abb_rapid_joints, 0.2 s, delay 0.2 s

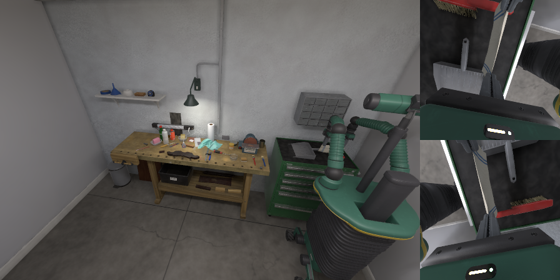R joints -5 27 16 77 -8 77 -69, 524 -67 277, -1 0 -100, 100 1 -1, 3. L joints 4 27 25 80 -11 77 -69, 522 94 276, -1 0 -100, -100 0 1, 2. Torso joints 676. Base. Camera -1007 900 1163, 83 16 -53, 19 -98 0
T_ROB_R: MoveAbsJ [-4.7,27.1,16.4,77.1,-7.7,77.2,-69.2], vmax, fine, tool0;
T_ROB_R: g_MoveTo 2.5;
T_ROB_L: MoveAbsJ [4.4,26.5,24.6,79.6,-10.9,76.7,-69.5], vmax, fine, tool0;
T_ROB_L: g_MoveTo 2.2;
Set_torso [676.2];
Set_base [0.0,0.0,0.0];

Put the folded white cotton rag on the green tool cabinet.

T_ROB_R: MoveAbsJ [-6.8,41.4,15.3,59.8,-10.3,79.8,-70.6], vmax, fine, tool0;
T_ROB_R: g_MoveTo 0.4;
T_ROB_L: MoveAbsJ [2.1,39.5,22.4,64.6,-14.4,78.1,-70.7], vmax, fine, tool0;
T_ROB_L: g_MoveTo 0.3;
Set_base [0.1,-0.1,0.0];
